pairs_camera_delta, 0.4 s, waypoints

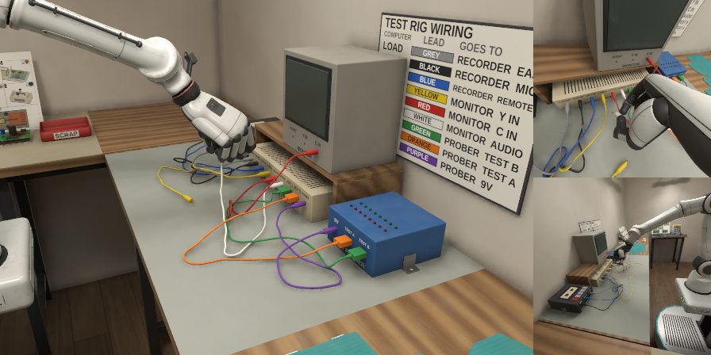R -94 -49 1133, -1 70 72, 95 22 -21, 0, tips 25 54 155, 26 78 157, 9 64 89, -14 61 79, -31 60 72. Base. Camera 519, 0 -92 -40

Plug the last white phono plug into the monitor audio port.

position x=+56 y=-25 z=-13 rotation rx=-1.8 ry=+24.2 rz=+7.1 grip=+1 thumb thumb_x=+3 thumb_y=+25 thumb_z=-15 index index_x=+5 index_y=-23 index_z=-15 middle middle_x=+0 middle_y=+0 middle_z=+0 ring ring_x=-1 ring_y=+0 ring_z=+0 little little_x=+1 little_y=+0 little_z=+0
